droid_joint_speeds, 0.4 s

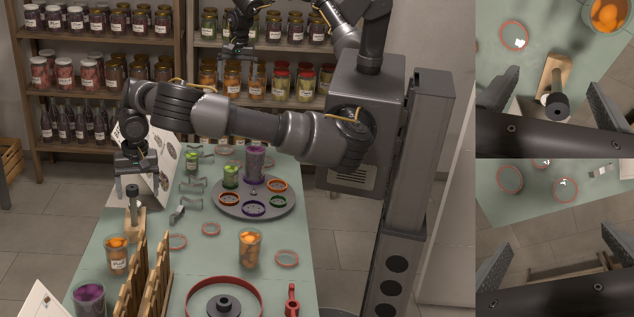R joints 135 44 -135 104 -72 27 -139, 500 -390 300, 0 0 -100, 98 19 0, 110. L joints 107 25 -118 84 -71 18 86, 592 246 188, 0 0 -100, 89 46 0, 84. Torso joints 734. Base. Camera 34 1333 993, 22 -84 -50, -96 -27 4

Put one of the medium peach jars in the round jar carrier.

[0.01, 0.00, 0.00, 0.00, 0.00, 0.00, 0.00, 0.00, -0.10, 0.31, -0.23, -0.15, 0.18, -0.06, -0.27, 0.23, -0.002, 0.000, 0.000, 0.000]
